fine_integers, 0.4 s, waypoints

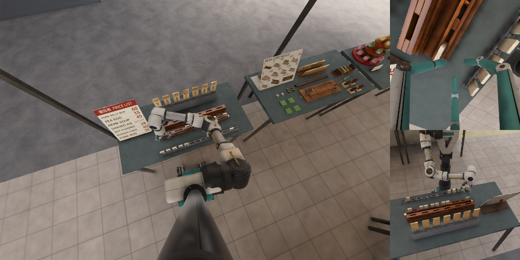R 420 174 116, 0 1 -100, -99 -14 -1, 40, tips 0 -27 200, 23 13 200, -23 13 200. Base. Camera 33 -14 1159, 35 -7 -93, -20 -98 0
41965,17399,11555,-23680,20507,21,4009,0,-2650,19967,2328,1331,19967,-2256,1294,19968,0,0,0

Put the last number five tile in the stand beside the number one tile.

32176,16330,9232,-23688,20604,32,3987,0,-2656,19964,2368,1356,19958,-2283,1278,19962,4,22,0
